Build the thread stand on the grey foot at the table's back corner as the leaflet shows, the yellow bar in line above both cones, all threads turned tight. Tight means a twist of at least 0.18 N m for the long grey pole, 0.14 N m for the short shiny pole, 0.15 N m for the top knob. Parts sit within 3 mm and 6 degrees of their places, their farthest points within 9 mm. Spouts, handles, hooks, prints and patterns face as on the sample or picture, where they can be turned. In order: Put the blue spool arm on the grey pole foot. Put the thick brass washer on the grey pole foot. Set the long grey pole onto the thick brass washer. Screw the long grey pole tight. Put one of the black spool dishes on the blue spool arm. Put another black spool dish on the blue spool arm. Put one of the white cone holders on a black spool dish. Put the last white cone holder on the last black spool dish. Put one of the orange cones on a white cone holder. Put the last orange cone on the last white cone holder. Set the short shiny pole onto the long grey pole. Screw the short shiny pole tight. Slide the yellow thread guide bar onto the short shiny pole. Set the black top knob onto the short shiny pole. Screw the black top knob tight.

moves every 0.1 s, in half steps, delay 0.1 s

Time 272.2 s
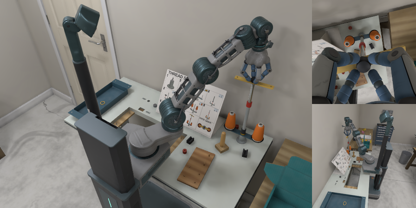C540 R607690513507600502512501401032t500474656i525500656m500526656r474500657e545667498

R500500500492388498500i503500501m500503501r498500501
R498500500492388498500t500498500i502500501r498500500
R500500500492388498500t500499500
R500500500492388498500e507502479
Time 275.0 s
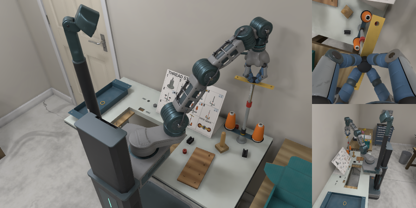C540 R607690513507600502596492528021t500480656i521500657m500521657r480500656e544665494

R500498498506578501500
R500498498506564501500i459500468m500458469r541500469e506504501
R500498498504554501500
R500498498504548501500
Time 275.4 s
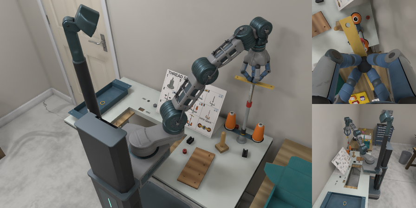C540 R607690513507600501596493474021t500480656i521500657m500521657r481500656e544666496

R500498498506548501500
R500498498506548501500
R500498498506548501500
R500498498504548501500
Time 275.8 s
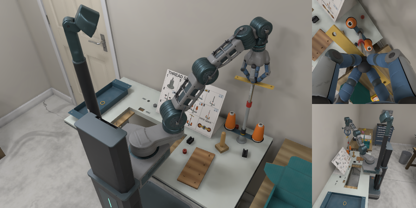C540 R606690513507600501582495442021t500480656i521500657m500521657r481500656e544666497

R500498498504548501500
R500498498506548499500
R500496498506548499500
R500496498506548501500
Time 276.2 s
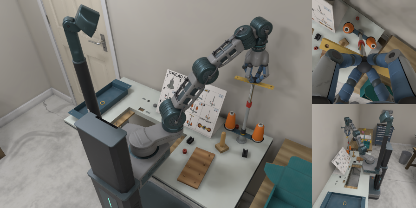C540 R606691513507600501560497420021t500480656i521500657m500521657r481500656e544666498

R502498498506548501500
R500498498504548499500
R500498498504548499500m501458468
R502498498506548501500
